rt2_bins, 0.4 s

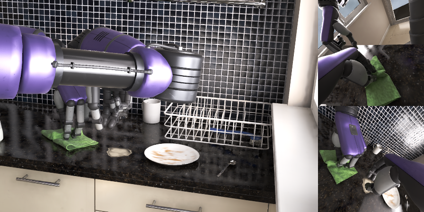R 626 204 113, 0 0 -100, 84 54 0, 24, tips 26 56 217, 41 107 219, 11 107 219, -17 70 116, -38 69 104. L 561 385 31, -1 0 -100, -12 99 0, 0, tips 26 -64 218, 43 -89 220, 11 -92 219, -18 -75 98, -39 -73 89. Camera -12 -1170 614, 52 81 -27, 85 -53 4

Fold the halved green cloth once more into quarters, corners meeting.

0 128 128 128 128 128 128 217 128 128 128 128 128 128 128 128 128 128 128 128 128 128 128 128 128 143 128 128 128 255 128 128 128 128 128 128 128 128 128 128 128 128 128 128 128
